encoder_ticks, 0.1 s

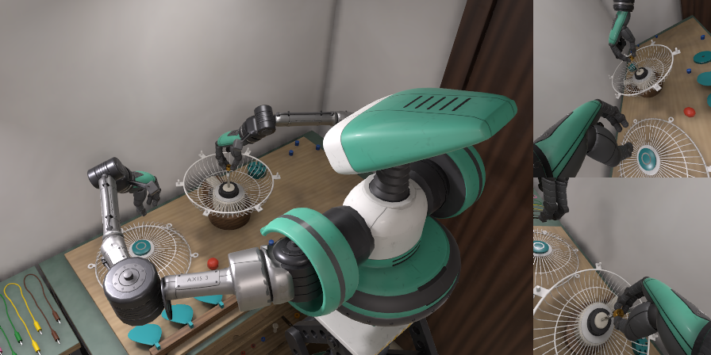R joints 77 29 -77 95 50 -70 48, 544 -2 224, 1 1 -100, 94 34 1, 8, tips 13 34 124, 23 57 125, 6 58 125, -10 43 56, -22 42 51. L joints 78 63 -75 86 107 -64 -43, 529 272 233, -1 1 -100, -50 87 1, 26, tips 15 -26 124, 24 -67 125, 6 -67 125, -10 -40 66, -21 -39 59. Torso joints 349. Base. Camera -349 637 1159, 56 -49 -67, -64 -77 4
2923,2375,1167,3134,2621,1256,2597,8,13,34,124,23,57,125,6,58,125,-10,43,56,-22,42,51,2933,2762,1196,3030,3269,1324,1563,26,15,-26,124,24,-67,125,6,-67,125,-10,-40,66,-21,-39,59,349,0,0,2048

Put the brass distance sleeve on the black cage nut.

2916,2371,1164,3127,2614,1262,2597,0,15,49,119,22,49,122,5,51,121,-10,42,56,-21,41,52,2933,2763,1196,3030,3269,1324,1563,26,15,-26,124,24,-67,125,6,-67,125,-10,-40,66,-21,-39,59,349,0,0,2048
